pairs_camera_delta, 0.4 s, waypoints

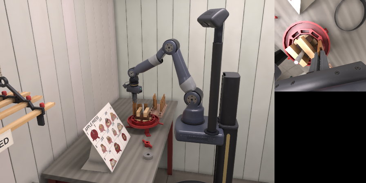R -20 73 1762, 3 95 31, -83 -15 54, 5. Base. Camera 817, -3 -95 -31

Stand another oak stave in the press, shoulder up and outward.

position x=+0 y=+2 z=+1 rotation rx=-0.1 ry=+0.1 rz=+0.0 grip=-5 | base forward=+0 left=+0 turn_left=+0.0
